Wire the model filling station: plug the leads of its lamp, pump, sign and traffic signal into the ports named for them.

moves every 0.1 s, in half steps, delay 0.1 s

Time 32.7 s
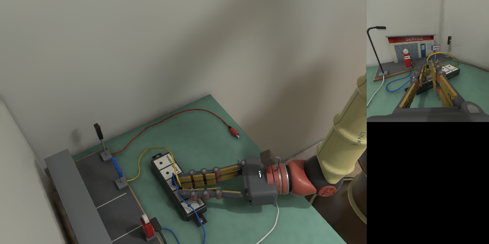C550 R497666347401511499499498600019e595558361

R533488505492516487500
R530490510489524480500
R522490511488528478500
R520492513488528476509
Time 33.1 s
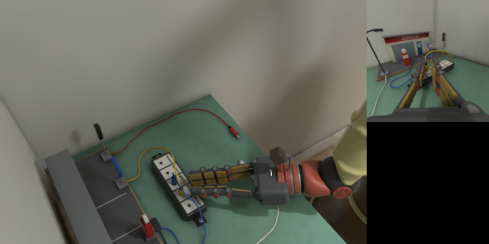C550 R503665348402520509509504599019e599552359

R517492516488528476500
R517490520488528474500
R518490524490528473500
R518488525490528473500
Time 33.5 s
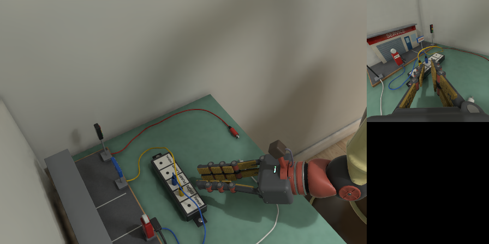C550 R507664351411539525530509595019e602541356

R517490530490528473500
R517490534487528472500
R519490542485526472500
R519488546485524472500
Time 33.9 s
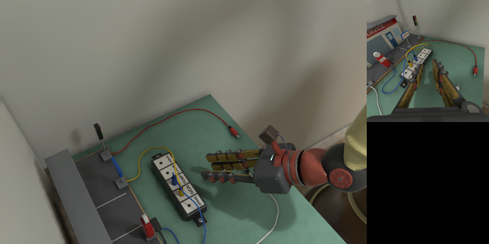C550 R511663357427557537550508586028e602530357

R520490551483520470500
R519492556481518471500
R519492558479518471500
R519492558477518471500
